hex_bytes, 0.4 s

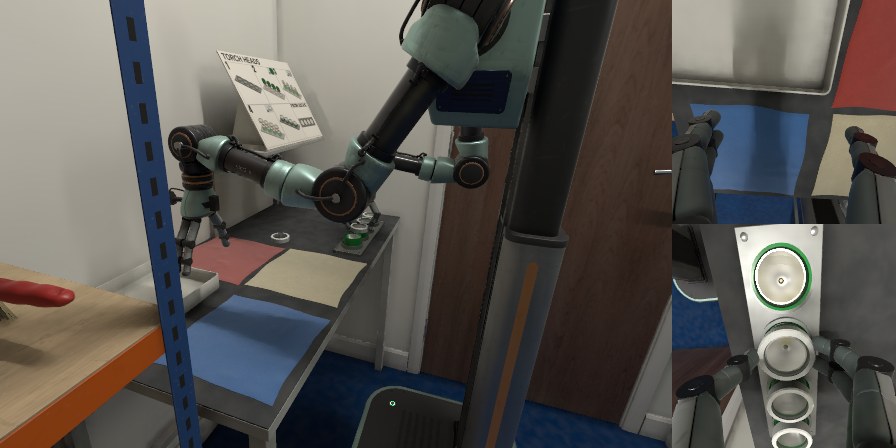R 93 411 1127, 0 100 0, -93 0 36, 53, tips 0 -33 145, 12 36 147, -12 37 147. L -273 336 716, 0 100 0, 32 0 95, 126, tips 0 75 145, 12 -74 147, -12 -74 147. Base. Camera 1216, 1 34 94, 100 -3 0

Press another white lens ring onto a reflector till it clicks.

8067FB829800800800B43800800800800800800800800800800800800800800800000800800800800800800800800800800800800
